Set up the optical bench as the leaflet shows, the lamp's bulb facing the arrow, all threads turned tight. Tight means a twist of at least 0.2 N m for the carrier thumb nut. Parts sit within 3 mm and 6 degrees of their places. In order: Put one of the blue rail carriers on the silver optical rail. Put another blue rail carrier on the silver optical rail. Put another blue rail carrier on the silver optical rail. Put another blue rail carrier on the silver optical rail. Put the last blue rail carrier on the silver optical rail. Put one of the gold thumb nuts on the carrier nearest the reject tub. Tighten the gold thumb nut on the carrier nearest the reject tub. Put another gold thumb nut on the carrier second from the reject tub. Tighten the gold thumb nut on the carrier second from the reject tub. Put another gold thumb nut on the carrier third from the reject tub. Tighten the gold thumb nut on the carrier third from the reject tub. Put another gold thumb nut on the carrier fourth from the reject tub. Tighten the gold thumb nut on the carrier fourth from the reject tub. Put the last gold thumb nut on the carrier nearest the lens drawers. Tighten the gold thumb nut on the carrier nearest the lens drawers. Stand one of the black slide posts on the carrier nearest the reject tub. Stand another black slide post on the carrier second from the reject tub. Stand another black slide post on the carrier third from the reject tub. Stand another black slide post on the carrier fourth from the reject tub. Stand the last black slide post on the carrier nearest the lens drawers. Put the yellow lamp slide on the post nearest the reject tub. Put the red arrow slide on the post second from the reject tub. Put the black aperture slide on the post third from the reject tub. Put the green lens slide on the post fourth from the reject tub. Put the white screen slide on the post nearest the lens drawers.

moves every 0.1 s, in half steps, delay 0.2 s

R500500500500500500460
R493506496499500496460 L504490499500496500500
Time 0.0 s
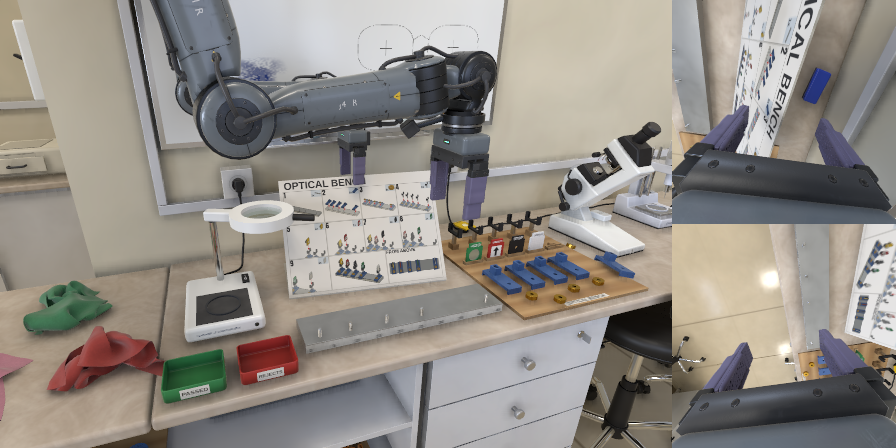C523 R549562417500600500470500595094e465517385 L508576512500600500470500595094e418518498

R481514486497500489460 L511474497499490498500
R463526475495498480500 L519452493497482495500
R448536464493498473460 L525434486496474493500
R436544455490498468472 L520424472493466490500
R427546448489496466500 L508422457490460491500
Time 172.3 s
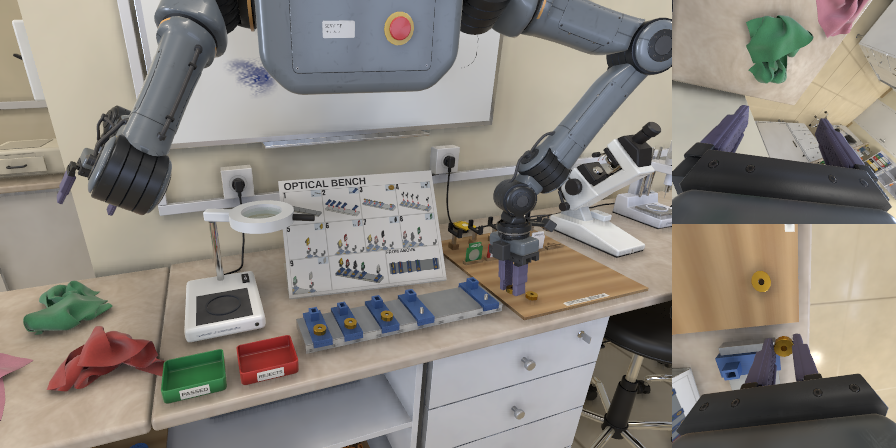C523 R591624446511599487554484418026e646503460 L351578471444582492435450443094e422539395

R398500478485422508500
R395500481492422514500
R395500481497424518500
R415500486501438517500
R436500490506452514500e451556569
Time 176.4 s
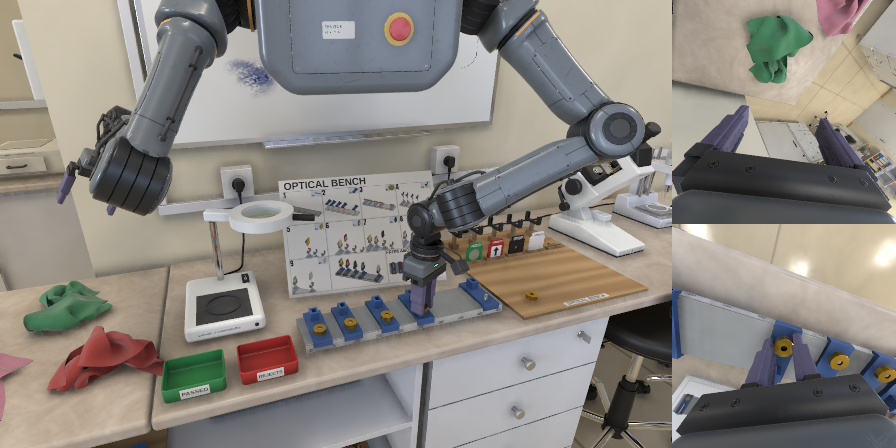C523 R544629438500600500417500444026e617532428 L351578471444582492435450443094e422539395

R500502500500610500500
R500502500500608500500
R500502500500610500500e466476443
R500502500500610500500e472482459
R500502500500608500500e485492481
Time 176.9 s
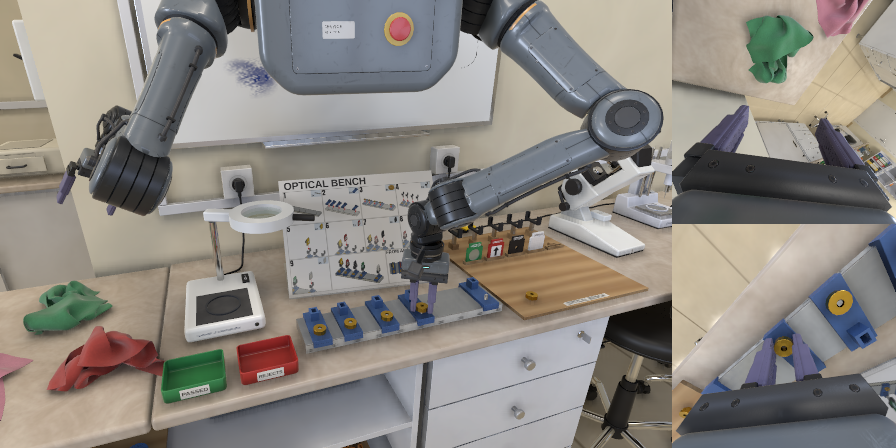C523 R544629438500600500410500544026e609525411 L351578471444582492435450443094e422539395

R500502500500608500500e497498497
R500502500500610500500e500502500
R500502500500610500500e500502500
R500502500500608500500e499502502
R500502500500608500500e489494487
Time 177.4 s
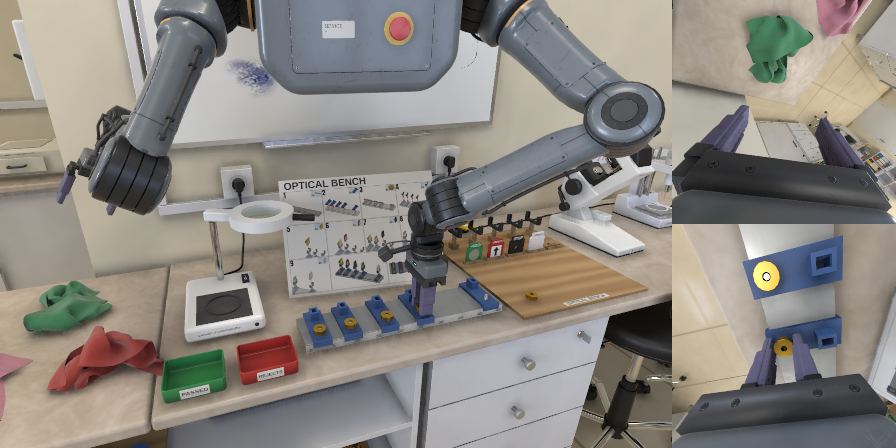C523 R544630438500600500494500600026e607524408 L351578471444582492435450443094e422539395

R500502500500608500500
R500502500500594500500e461478456
R500502500500574500510
R500502500500542500508
hold
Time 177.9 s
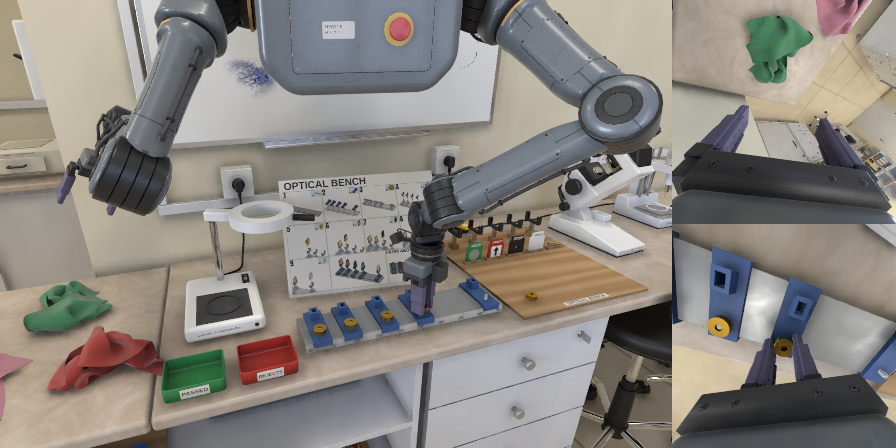C523 R544630438500600500578500562026e600520400 L351578471444582492435450443094e422539395

hold
hold
R499498502500500500500
hold
R500500500
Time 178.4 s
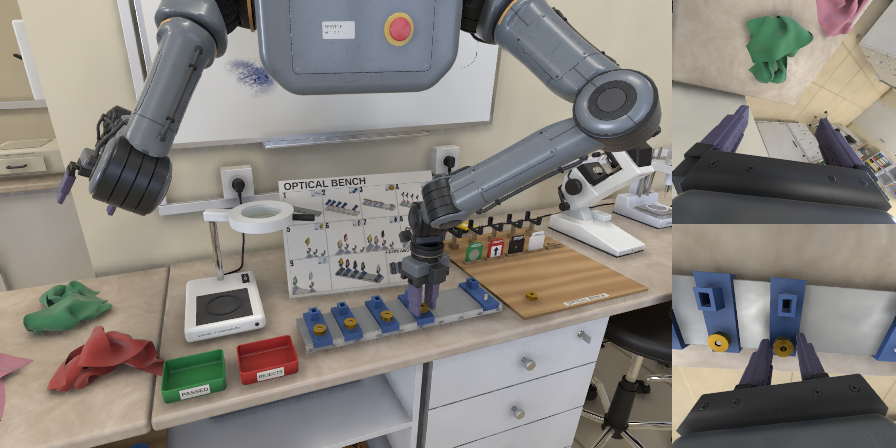C523 R544630438500600500585500553034e599519399 L351578471444582492435450443094e422539395

hold
hold
R500500500500470500500
R500500500500436500500e535520537
R499500502500412500500
R499500502500398500500e546528557
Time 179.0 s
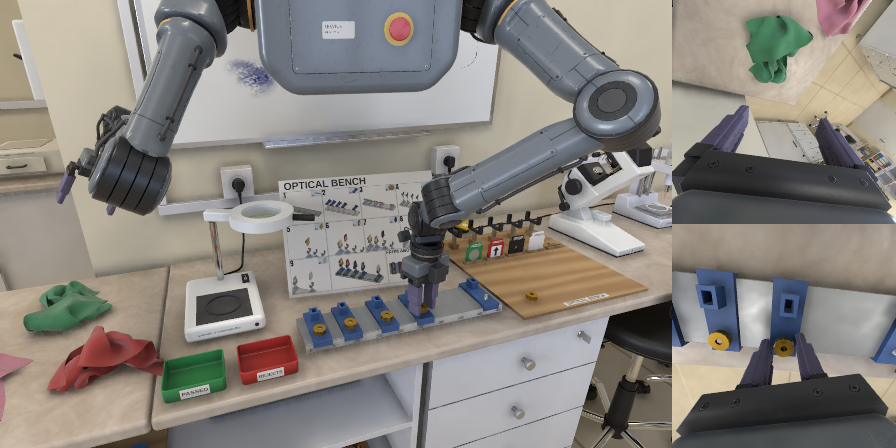C523 R544630438500600500576500565034e602521403 L351578471444582492435450443094e422539395

R501500498498392499500
R501500498498392499500e538528563
R500500500500392500500
R499502502500392500500
R500502500500390500500e524522563
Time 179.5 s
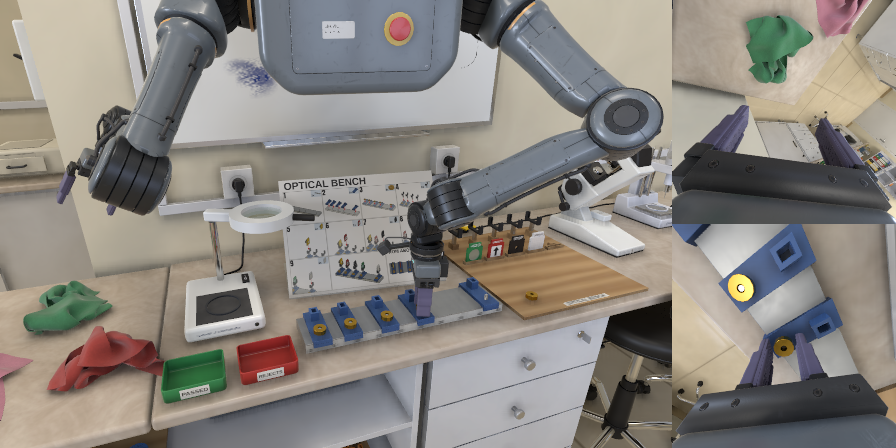C523 R544630438500600500487500599034e613529419 L351578471444582492435450443094e422539395

R500500500499390502500
R500500500498392499500
R498500499498392499500e510522559
R498500499500392500500
R500498500500392500500
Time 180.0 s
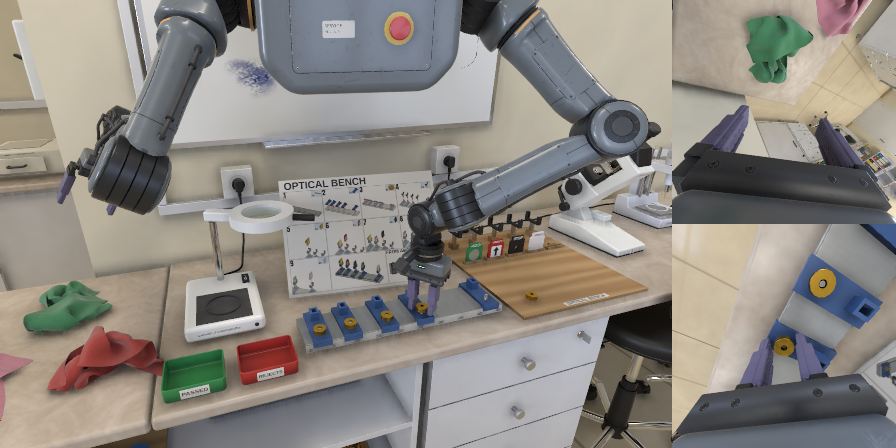C523 R544630438500600500408500538034e619535435 L351578471444582492435450443094e422539395

R500500500500392500500e505514562
R498500499498392499500
R499500502498392499500
R500500500500390500500
R501500498500390500500e494514567
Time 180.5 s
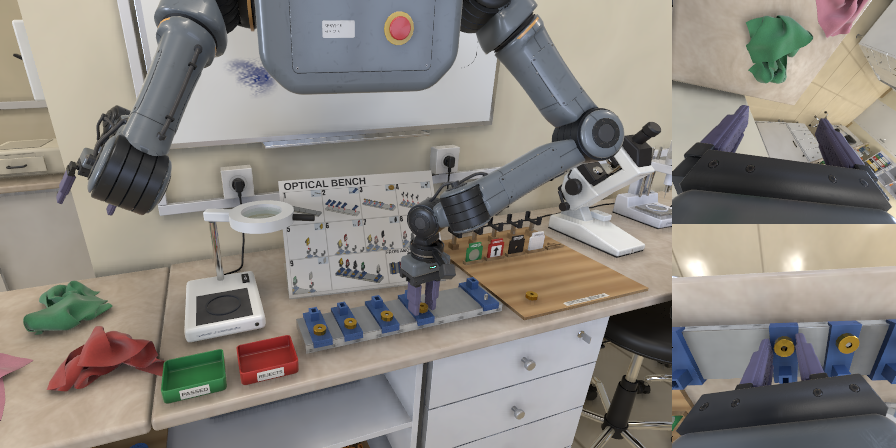C523 R544630438500600500421500439034e620539452 L351578471444582492435450443094e422539395

R498500499500392500500
R498500501500392500500
R498500499498392499500
R501500498498392499500
R500500500500392500500e480504571
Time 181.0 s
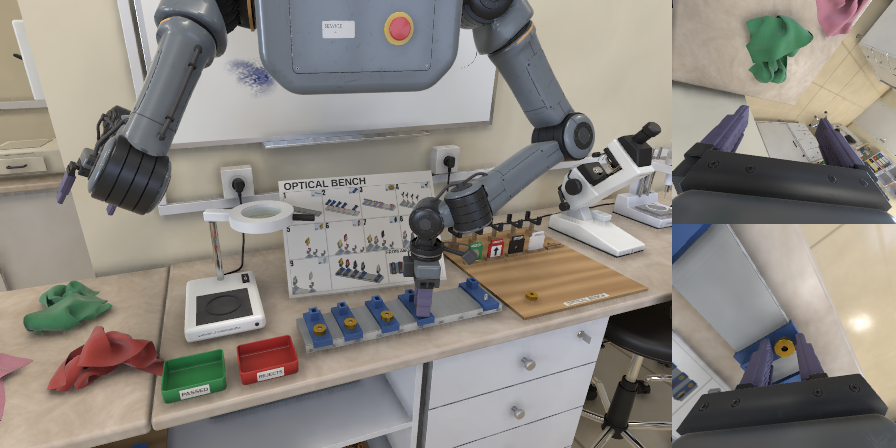C523 R544630438500600500514500401034e617542470 L351578471444582492435450443094e422539395

R500498500500392500500
R500498500500392500500
R501500498498392499500
R500500500498396499500
R498498499498408499500
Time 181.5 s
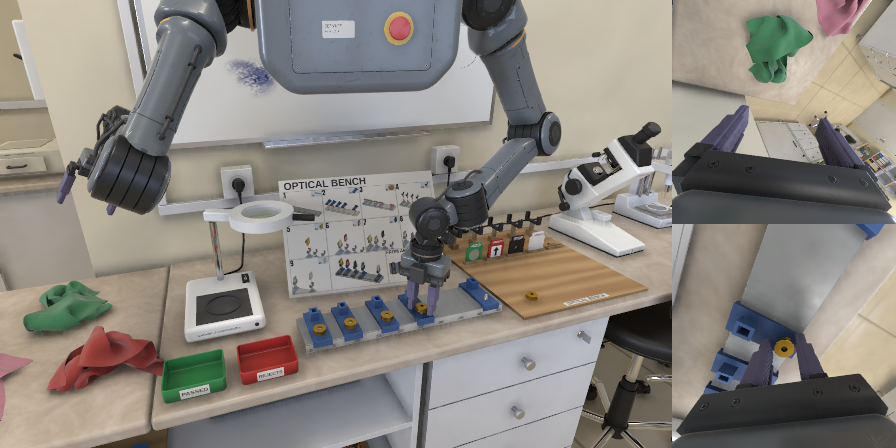C523 R544630438500600501593500463034e609543489 L351578471444582492435450443094e422539395

R500500500500428500466
R501500498500460500500
hold
hold
hold
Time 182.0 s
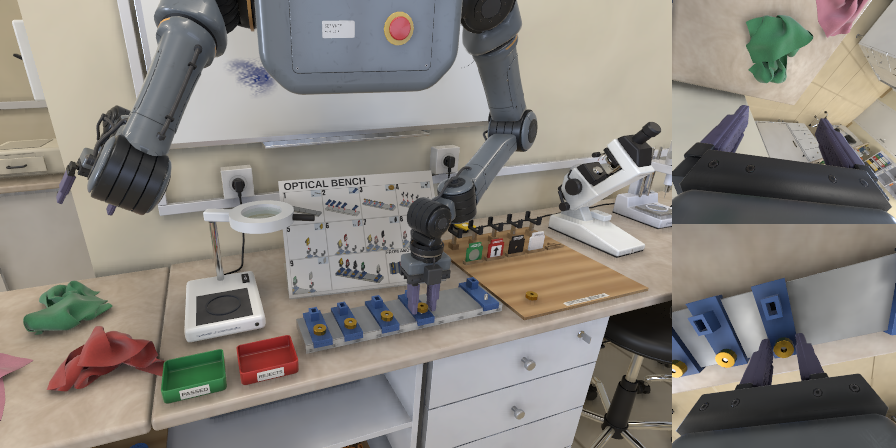C523 R544630438500600500596500527034e605542496 L351578471444582492435450443094e422539395

R500500500500500500500
hold
hold
R500500500500532500500
R500500500500564500500
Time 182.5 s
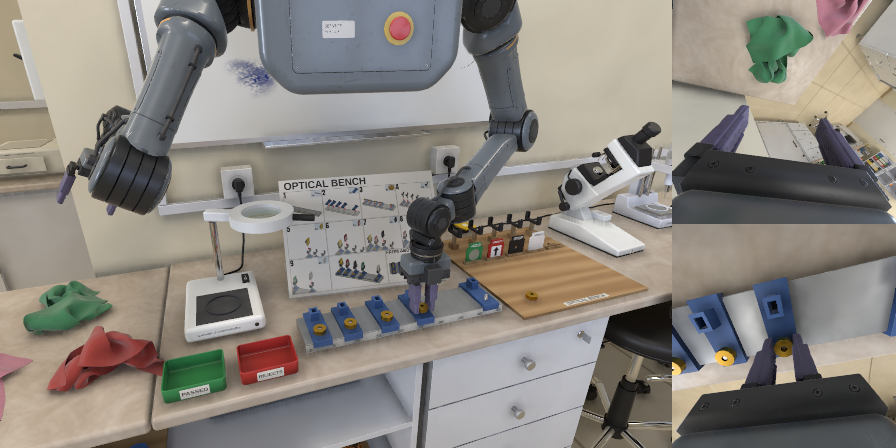C523 R544630438500600500596500527026e605542496 L351578471444582492435450443094e422539395

R500500500500586500500
R500500500500602500500
R500500500500608500500
R500500500500610500500
R500500500500610500500
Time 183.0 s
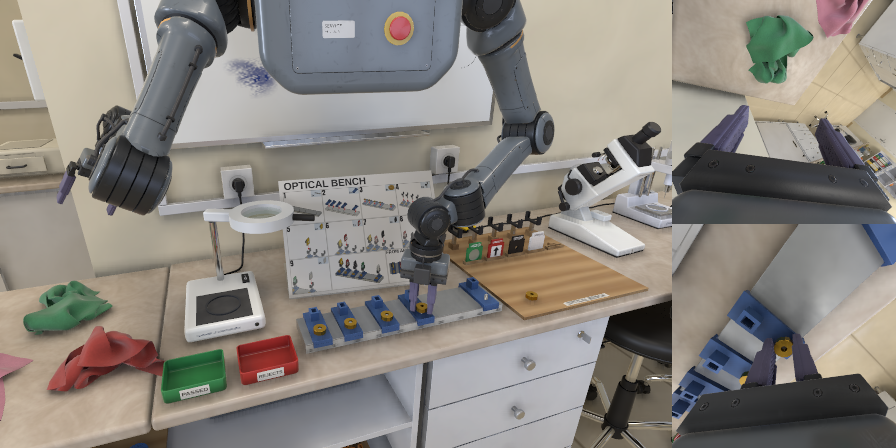C523 R544630438500600500585500447026e611543485 L351578471444582492435450443094e422539395

R500500500500608500500
R500500500500608500500
R500500500500608500500
R500500500500608500500
R500500500500608500500
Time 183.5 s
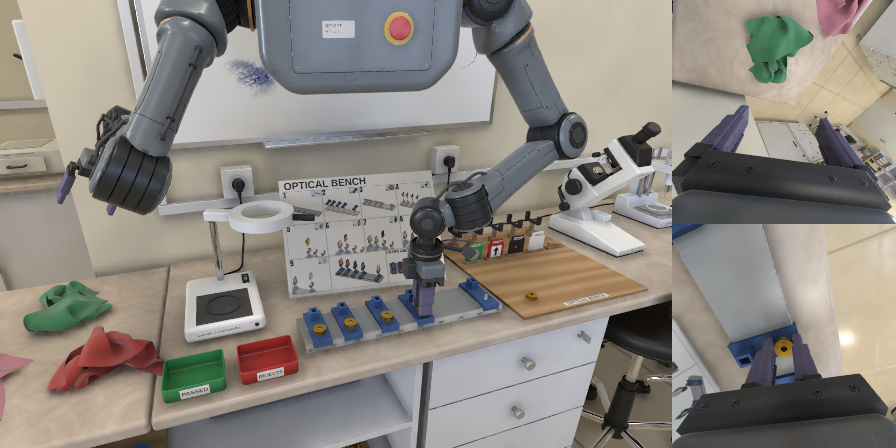C523 R544630438500600500496500400026e618541465 L351578471444582492435450443094e422539395

R499500502500608500500
R499500502500610500500
R499500502500610500500e502488442
R499500502500608500500
R499500502500608500500
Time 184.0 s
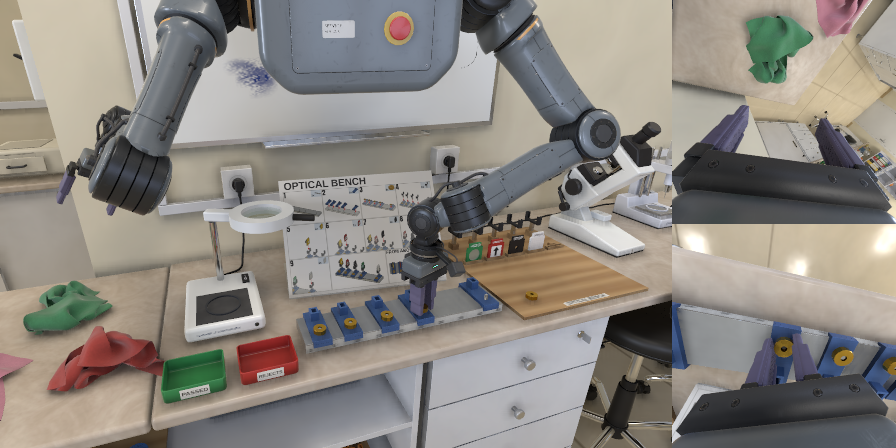C523 R544630438500600500411500454026e620538447 L351578471444582492435450443094e422539395

R499500502500608500500
R499500502500608500500e491484443
R499500502500608500500
R499500502500610500500
R499500502501610498500e481480443
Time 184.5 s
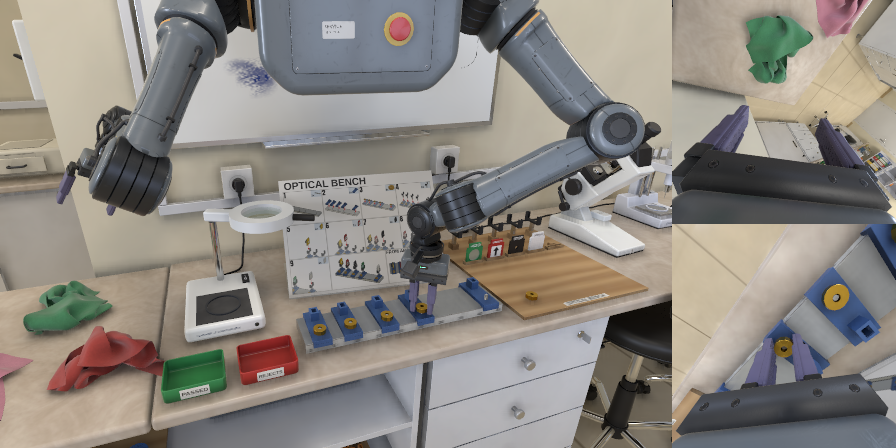C523 R544630438500600499415500553026e618533430 L351578471444582492435450443094e422539395

R499500502501608498500
R499500502500608500500
R499500502500608500500e471476440
R500500500500610500500
R500500500500610500500e459474441
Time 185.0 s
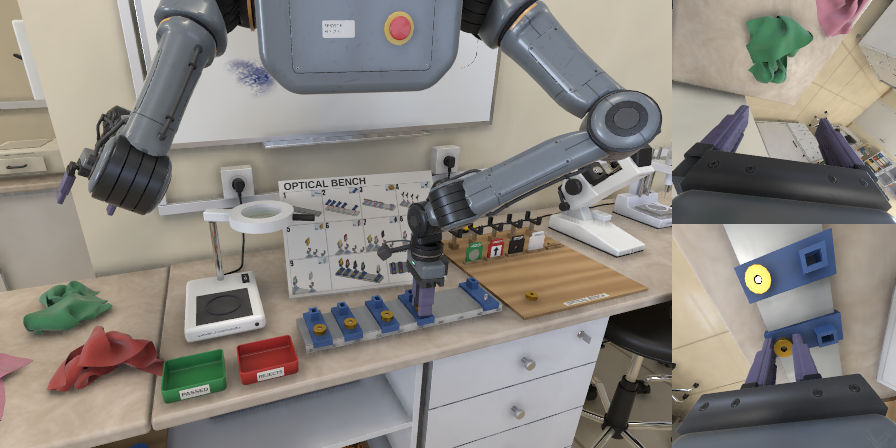C523 R544630438500600500494500600026e612528417 L351578471444582492435450443094e422539395

R502500501501606498500
R502500501501592498500e455476452
R502500501500574500510
R502500501500542500508
hold
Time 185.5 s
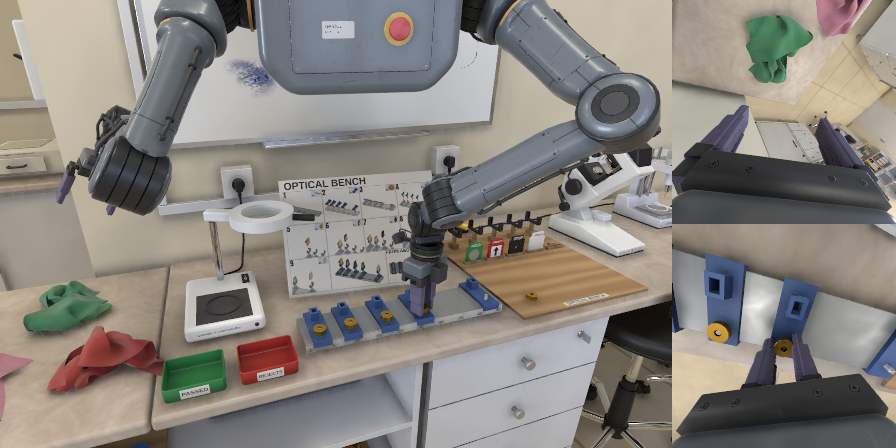C523 R544630438499600500582501557026e599519399 L351578471444582492435450443094e422539395

hold
hold
R498500499
hold
hold
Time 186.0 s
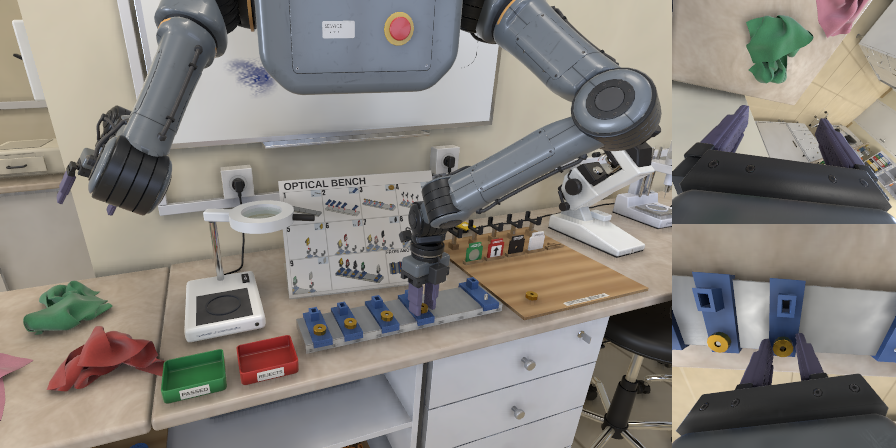C523 R544630438500600500585500552034e598519398 L351578471444582492435450443094e422539395

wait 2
R500500500500470500500
R500500500500436500500e536520535
R500500500500414500500
R500500500500400500500e546530557
R500500500500392500500
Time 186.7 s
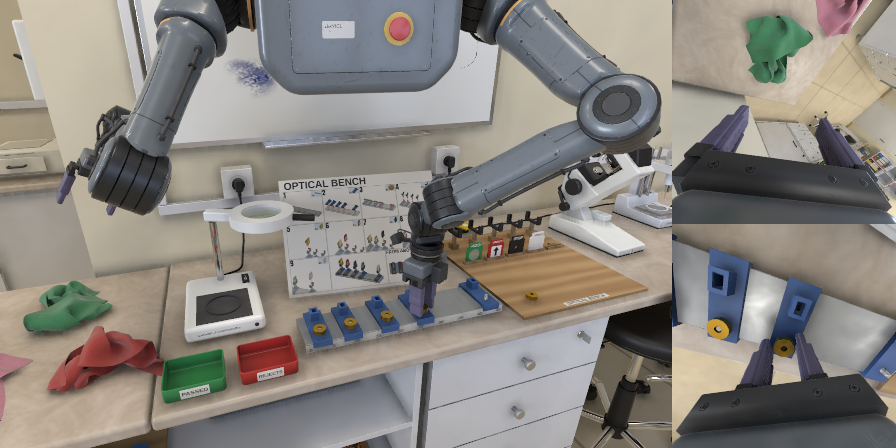C523 R544630438500600500556500583034e604523405 L351578471444582492435450443094e422539395

R501500502500390500500
R500500500500390500500e534526564
R498502499500392500500
R500502500500392500500e526524563
R498500499498392499500
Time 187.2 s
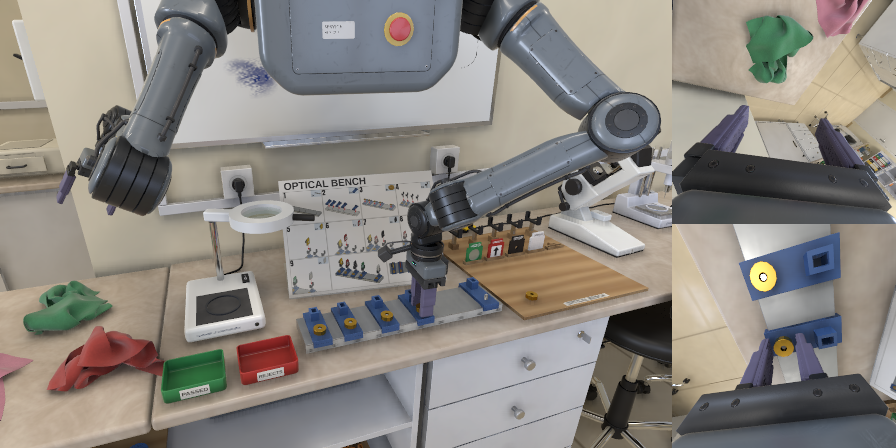C523 R544630438500600501457500590034e615530421 L351578471444582492435450443094e422539395

R500498500498392499500
R500500500500392500500e516516563
R500500500499390502500
R500500500498392499500
R498500499500392500500
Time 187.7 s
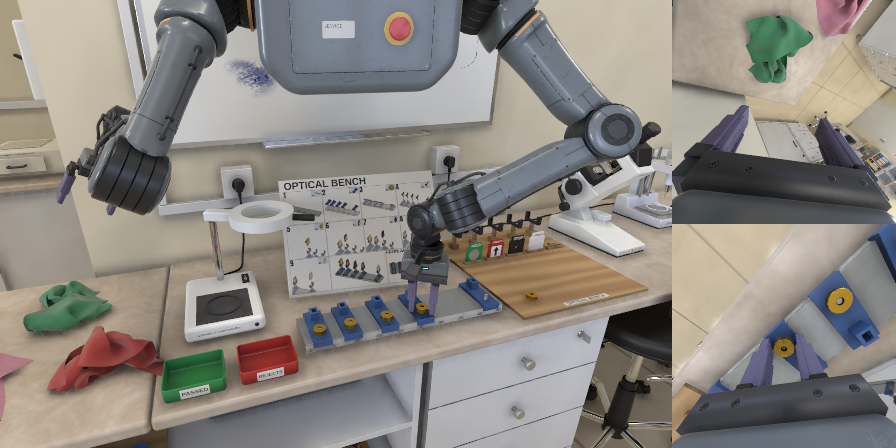C523 R544630438500600500400500507034e619535438 L351578471444582492435450443094e422539395

R498500499500392500500e501518563
R500500500500390500500
R499500502498392499500
R498500499498392499500
R500500500500392500500e491512568
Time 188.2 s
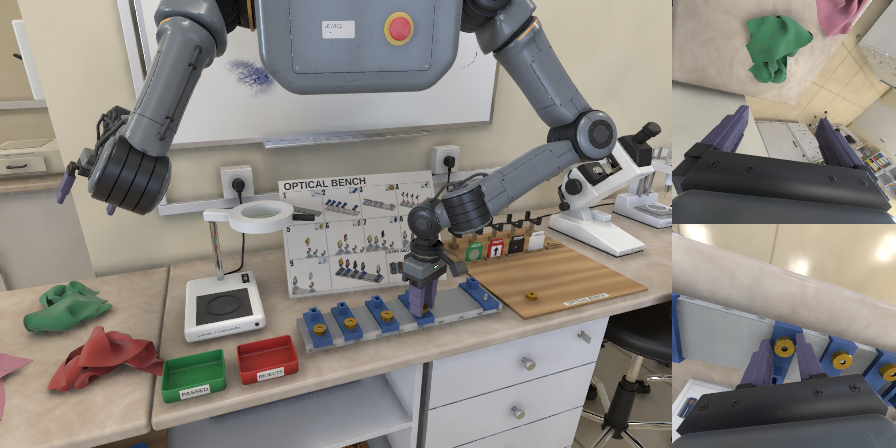C523 R544630438500600500443500418034e620540455 L351578471444582492435450443094e422539395

R500500500500392500500
R500498500500392500500
R499498498498392499500
R500500500498392499500
R500500500500390500500
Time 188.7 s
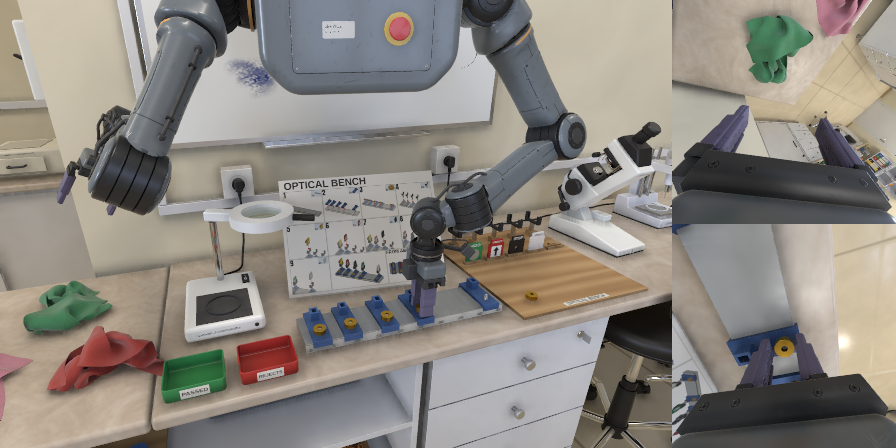C523 R544630438500600500543500410034e616542473 L351578471444582492435450443094e422539395

R498500499500392500500
R498500499500392500500
R500500500498394499500
R500500500498408499500
R501498498498428499466
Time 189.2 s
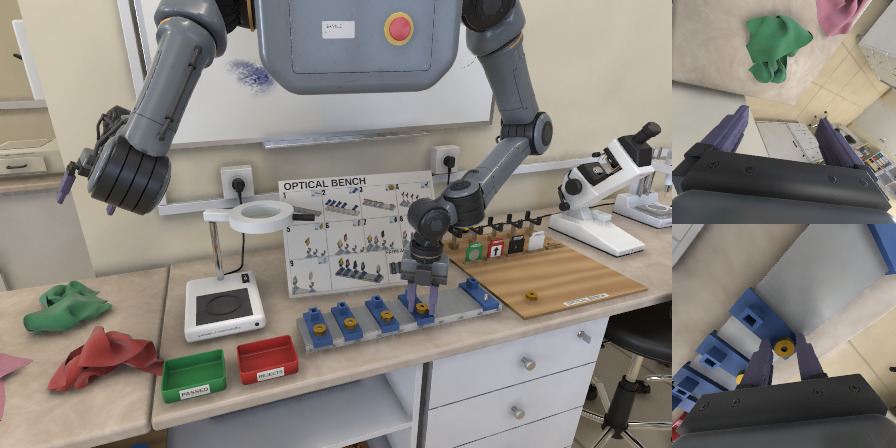C523 R544630438500600501598500483034e609543488 L351578471444582492435450443094e422539395

R501498498500460500500
R501500498500488500500
R500500500
hold
hold
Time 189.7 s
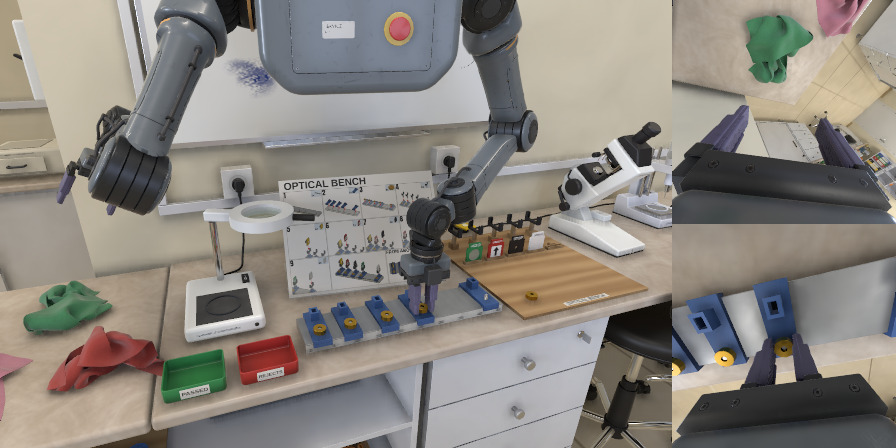C523 R544630438500600500596500527026e605543496 L351578471444582492435450443094e422539395

hold
hold
R500500500500530500500
R500500500500564500500
R500500500500588500500
R500500500500602500500
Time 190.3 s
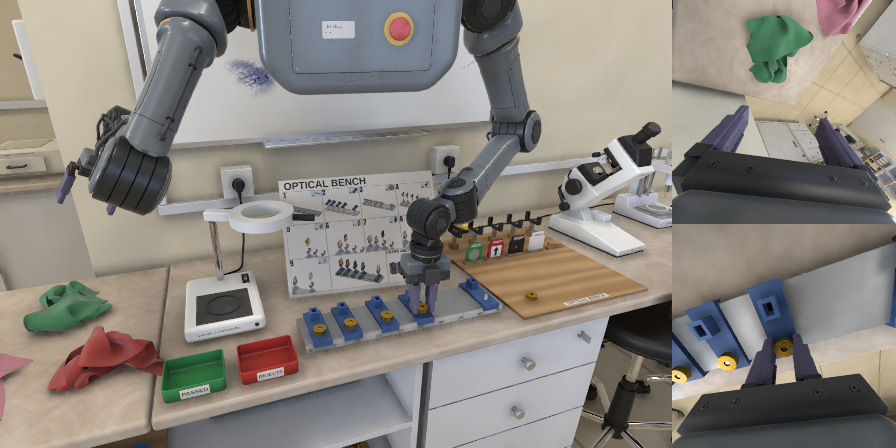C523 R544630438500600500600500503026e607543493 L351578471444582492435450443094e422539395

R500500500500608500500
R499500498500610500500
R498500499500608500500
R498500499500608500500
R498500499500610500500
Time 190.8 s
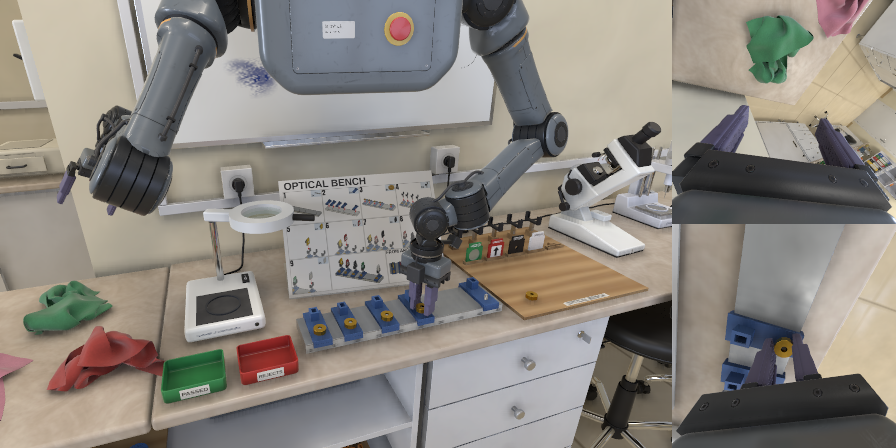C523 R544630438500600500555500417026e615543477 L351578471444582492435450443094e422539395

R498500499499608502500
R498500499499608502500
R498500501500610500500
R498500501500610500500
R498500501500608500500
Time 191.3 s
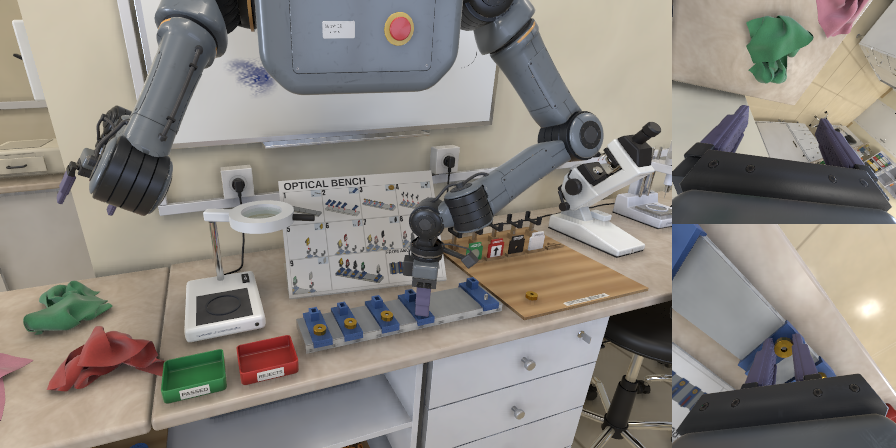C523 R544630438500600500455500411026e619540457 L351578471444582492435450443094e422539395

R498500501500608500500e501488444
R498500501500608500500
R499500504500608500500
R499500504500608500500
R499500504500610500500e491484443
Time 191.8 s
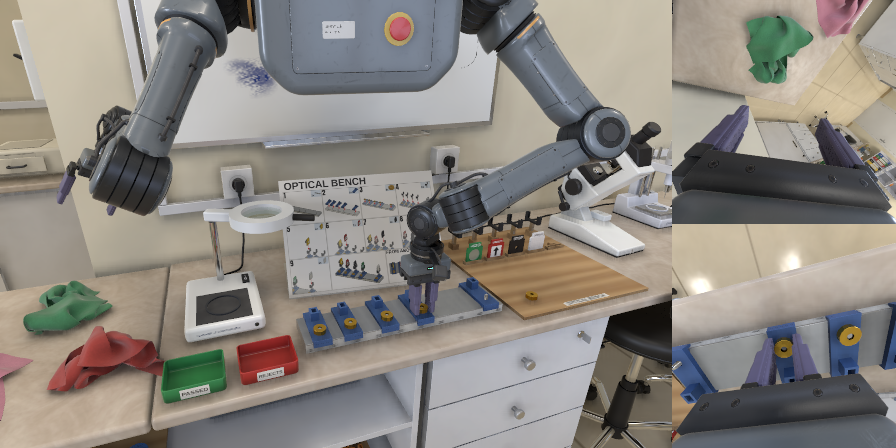C523 R544630438500600499400500494026e619536440 L351578471444582492435450443094e422539395

R499500504502610501500
R501500502502608499500
R501500502501608498500e481478443
R501500502500610500500
R501500502500610500500
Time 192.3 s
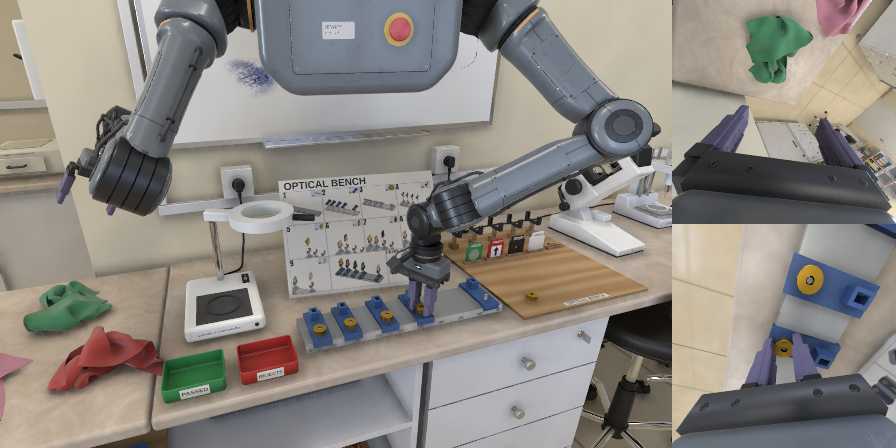C523 R543630438500600500445500583026e615531423 L351578471444582492435450443094e422539395

R501500502501608498500e467480441
R502500501501608498500
R502500501500608500500
R502500501500606500500e454472443
R502500501501594498500
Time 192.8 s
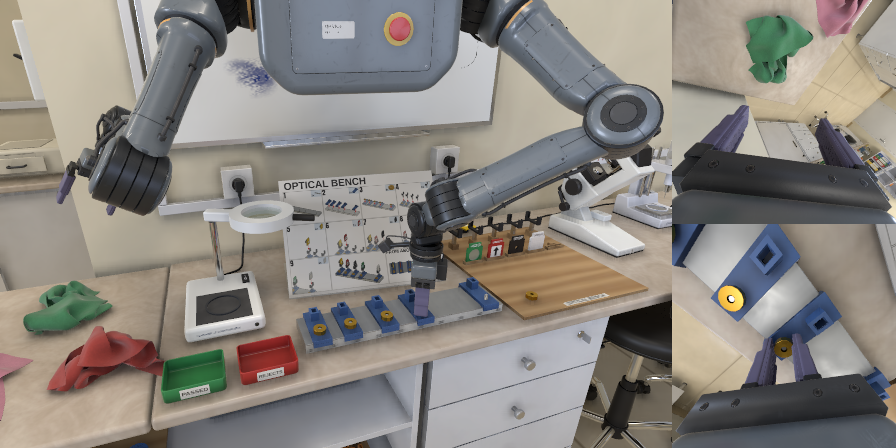C523 R543630438500600500545500590026e605523406 L351578471444582492435450443094e422539395

R502500499501574498510
R502500499500542500509
Re496498499
hold
hold
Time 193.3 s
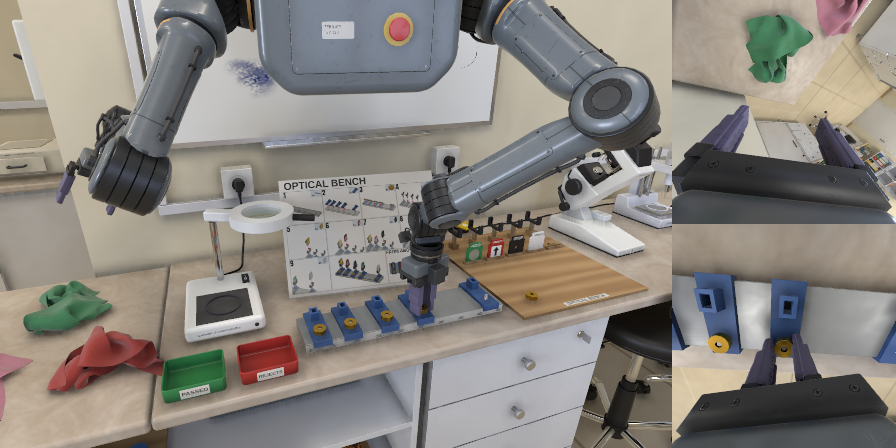C523 R544630438500600500585500552032e597519398 L351578471444582492435450443094e422539395

hold
R498500499500500500500
hold
hold
R499500502500468500500
R499500502500432500500e538522536
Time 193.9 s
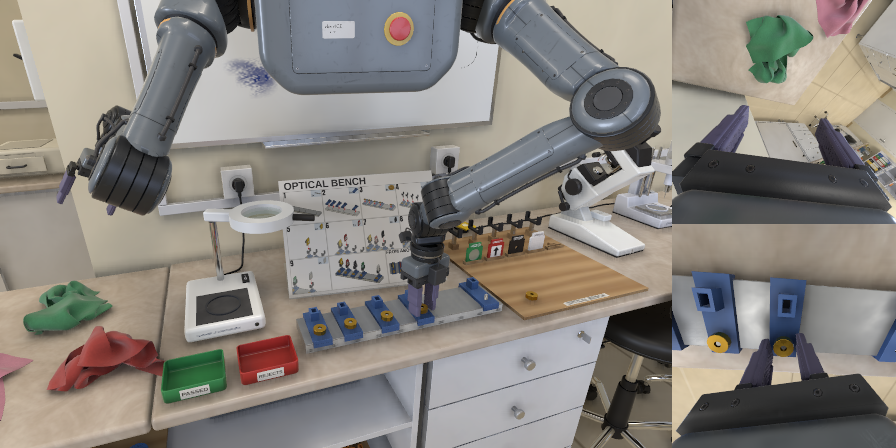C523 R544630438500600500585500552035e597519398 L351578471444582492435450443094e422539395

R500500500500408500500
R500500500500394500500e550530560
R498500499500388500500
R500500500500386500500e541528568
R501500498498386499500
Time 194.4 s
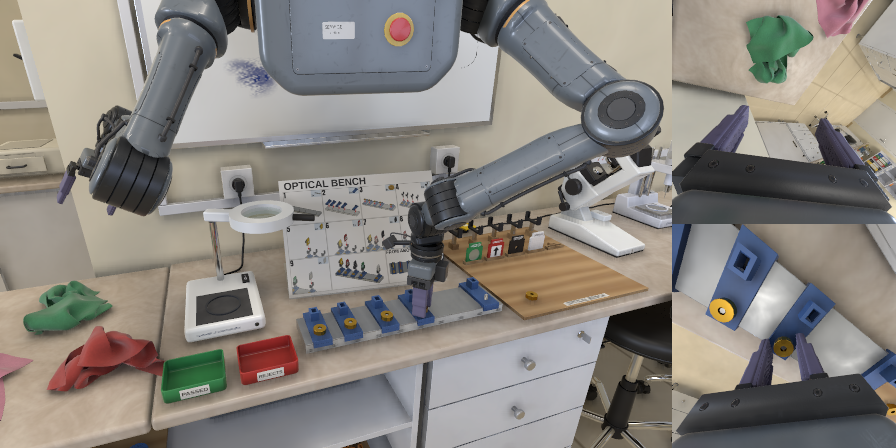C523 R544630438500600500525500597035e609526411 L351578471444582492435450443094e422539395

R502502501500386500500
R498500499500386500500e527526566
R498500499498386499500
R499500502498386499500
R500500500500386500500e515518565
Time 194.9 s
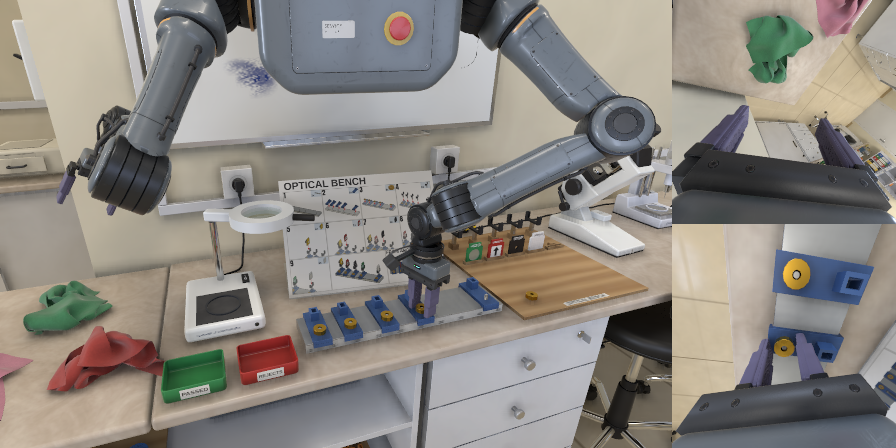C523 R544630438500600500425500566035e617533429 L351578471444582492435450443094e422539395

R500500500499386502500
R500500500498386499500
R498500499500386500500
R498500499500386500500e500518566
R500500500498386499500
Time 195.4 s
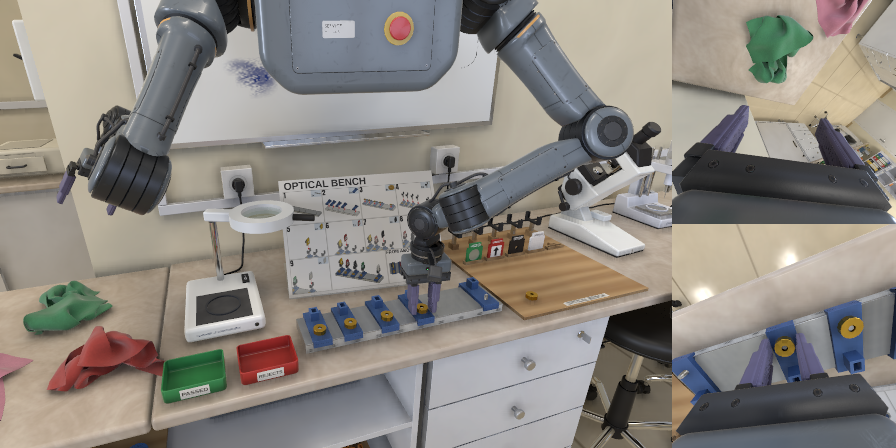C523 R544630438500600500407500463035e620538446 L351578471444582492435450443094e422539395

R499500502498388499500
R500498500500388500500
R499498498499386502500e488510571
R498500499500386500500
R499500502500386500500
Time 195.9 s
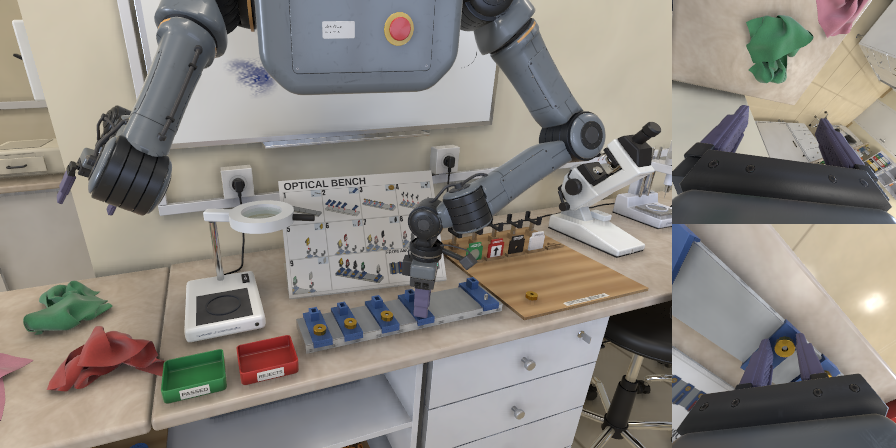C523 R544630438500600500490500401035e618541465 L351578471444582492435450443094e422539395

R500500500498386499500
R501500498500386500500
R500500500500388500500
R498500499500390500500
R501500498498402499500
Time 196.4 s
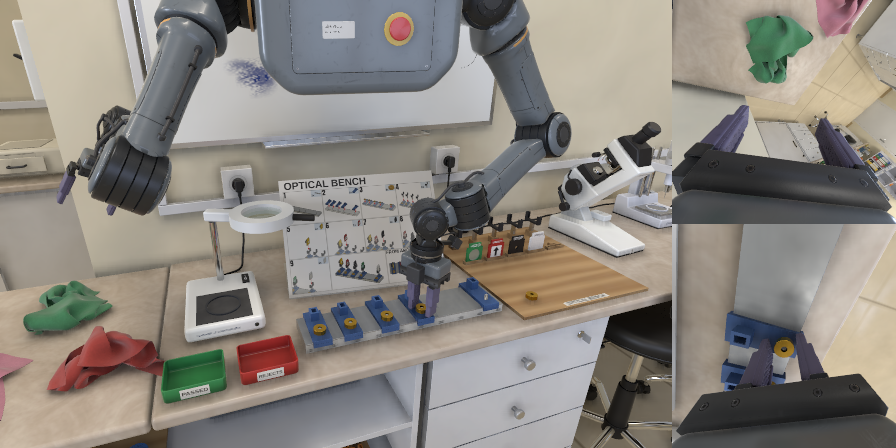C523 R544630438500600500584500446035e611543485 L351578471444582492435450443094e422539395

R500500500498424499466
R501498498500458500500
hold
hold
R500500500498500499500
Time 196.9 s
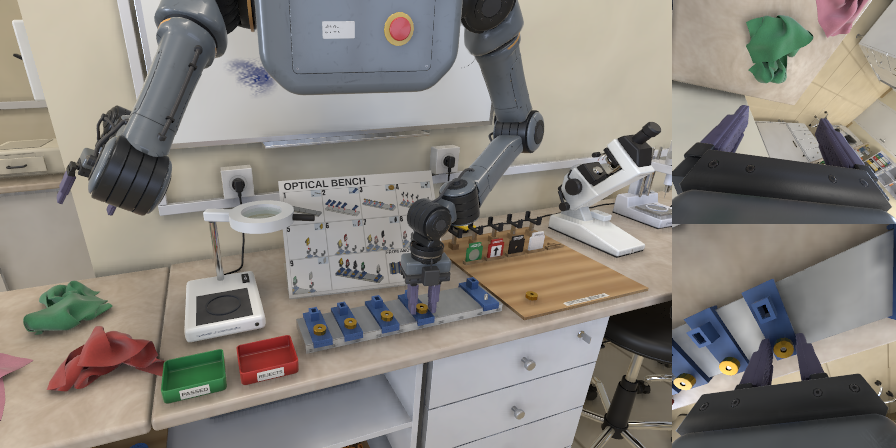C523 R544630438500600500599500512026e606543494 L351578471444582492435450443094e422539395

hold
hold
hold
R500500500500534500500
R500500500500568500500
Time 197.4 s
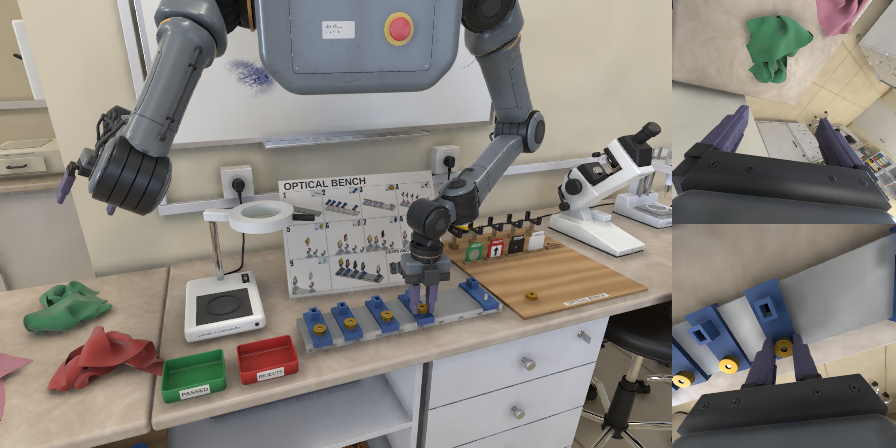C523 R544630438500600500599500512026e607543493 L351578471444582492435450443094e422539395

R501500498500592500500
R501500498500606500500
R499500498500614500500
R498500499500616500500
R498500499500614500500
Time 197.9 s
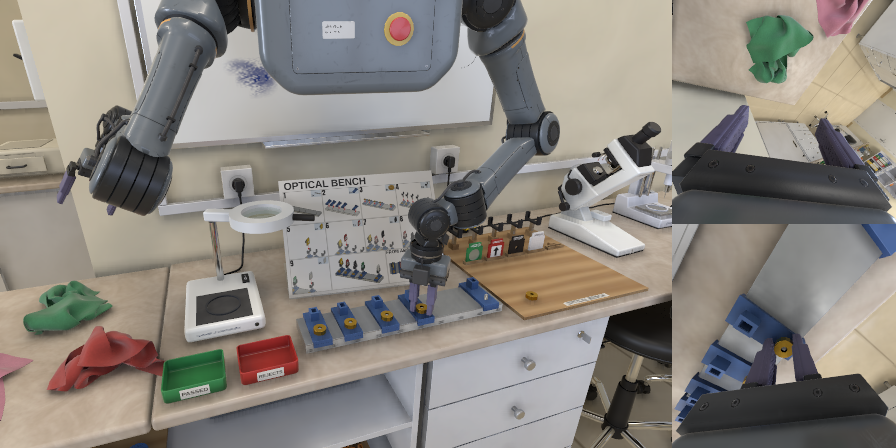C523 R544630438500600500580500440026e614543480 L351578471444582492435450443094e422539395

R498500499500614500500
R498500499500614500500
R498500499500616500500
R498500501500616500500
R498500501500614500500
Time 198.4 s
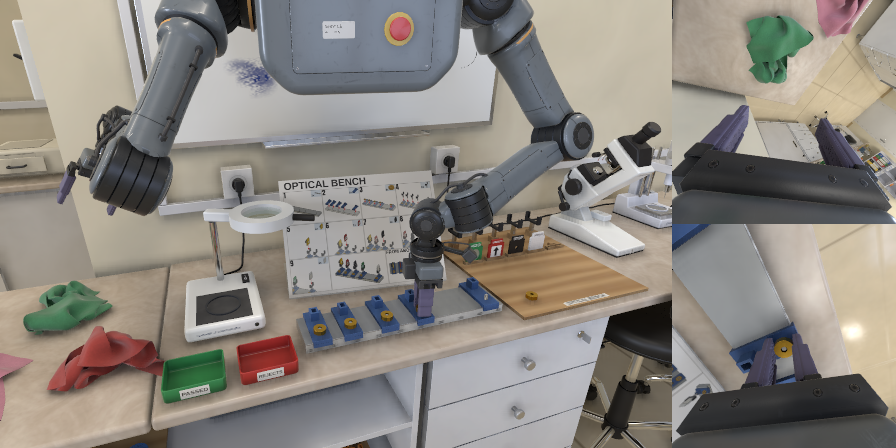C523 R544630438500600500483500401026e619541459 L351578471444582492435450443094e422539395

R498500501499614502500e507484440
R498500501499614502500
R499500502500614500500
R499500504500614500500
R499500504500614500500e492482442
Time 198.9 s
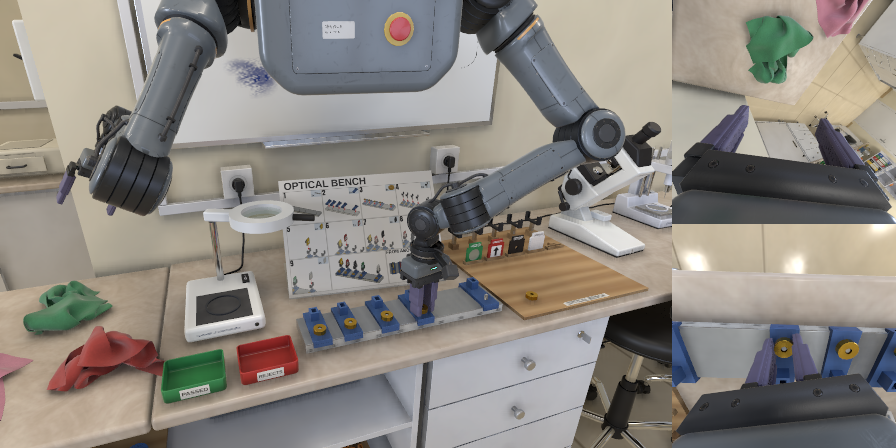C523 R544631438500600500404500471026e620536441 L351578471444582492435450443094e422539395

R499500504500614500500
R499500502500614500500
R501500502501614498500e480480438
R501500502501614498500
R501500502501614498500e472478438
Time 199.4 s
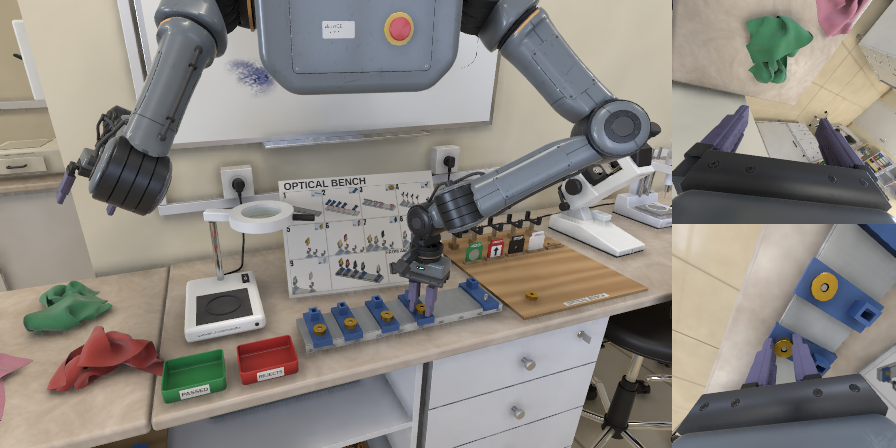C523 R543631438499600499430500572026e616531424 L351578471444582492435450443094e422539395

R501500502501616498500
R500498500500616500500e460472435
R498498501502614501500
R498500501500612500500e448472440
R499500502500600500500
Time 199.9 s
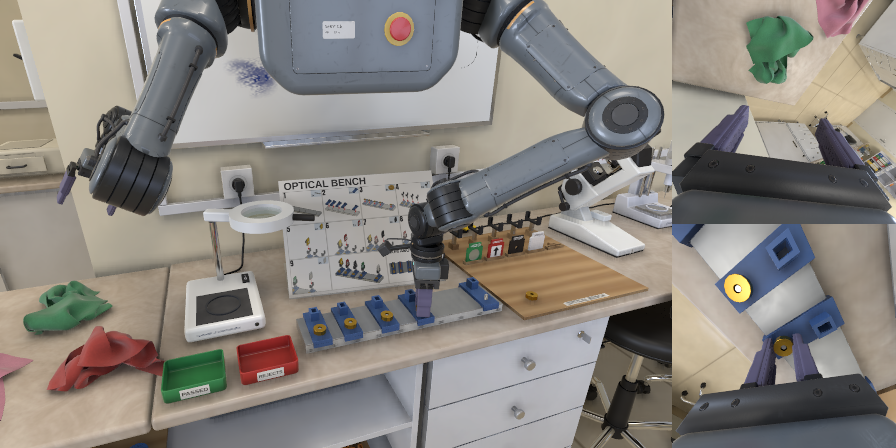C523 R544631438500600500531500595027e605523406 L351578471444582492435450443094e422539395

R499500502500578500500
R502500501500544500500e478488481
R502500501500516500500
hold
hold
